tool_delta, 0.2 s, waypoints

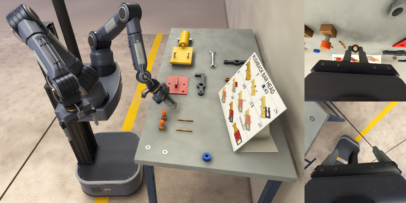R -327 693 654, 0 100 0, -77 0 -63, 110. L 58 846 946, 66 72 -22, 31 0 95, 21. Base. Camera 1712, -4 65 76, 100 7 0

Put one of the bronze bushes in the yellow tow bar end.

R500500500 L497504493488519485479
